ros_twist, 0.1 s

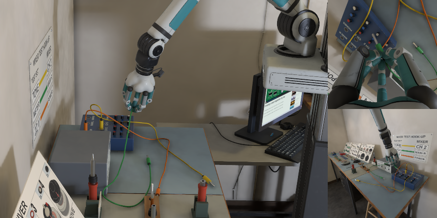R 605 211 165, 24 -16 -96, -5 98 -18, 10, tips 0 -13 144, 11 -4 143, 9 9 145, -9 9 145, -11 -4 144. Camera 243 1944 853, 13 -92 -36, -99 -16 5

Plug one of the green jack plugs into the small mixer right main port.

twist: {linear: {x: 0.082, y: -0.160, z: 0.050}, angular: {x: 0.84, y: -0.03, z: -0.35}}
gripper: {position: 0.000}
thumb: {thumb_x: 0.000, thumb_y: 0.000, thumb_z: 0.000}
index: {index_x: 0.000, index_y: 0.000, index_z: 0.000}
middle: {middle_x: 0.000, middle_y: 0.000, middle_z: 0.000}
ring: {ring_x: 0.000, ring_y: 0.000, ring_z: 0.000}
little: {little_x: 0.000, little_y: 0.000, little_z: 0.000}
